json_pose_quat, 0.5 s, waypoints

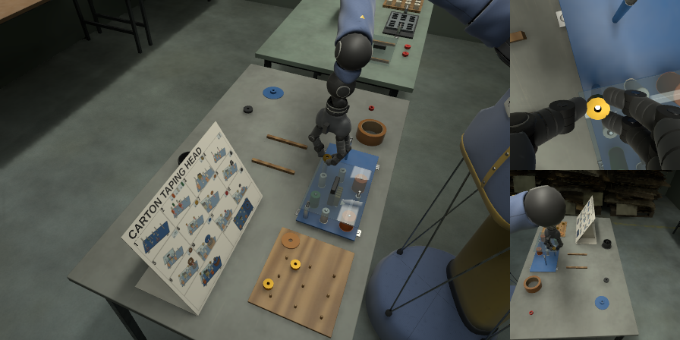R 592 -88 102, -1 0 -100, -81 58 1, 16, tips 0 -20 176, 15 18 178, -15 19 177. Base. Camera 760 756 903, 5 -69 -73, -100 -8 0
{"arm": {"position": [0.592, -0.088, 0.102], "rotation": [0.001, 0.457, -0.890, -0.003], "gripper": 0.016, "thumb": [0.000, -0.020, 0.176], "index": [0.015, 0.018, 0.178], "middle": [-0.015, 0.019, 0.177]}, "base": [0.000, 0.000, 0.000]}

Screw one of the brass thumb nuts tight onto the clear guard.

{"arm": {"position": [0.590, -0.089, 0.100], "rotation": [0.003, 0.012, -1.000, -0.003], "gripper": 0.001, "thumb": [0.000, -0.008, 0.171], "index": [0.015, 0.009, 0.174], "middle": [-0.015, 0.011, 0.175]}}
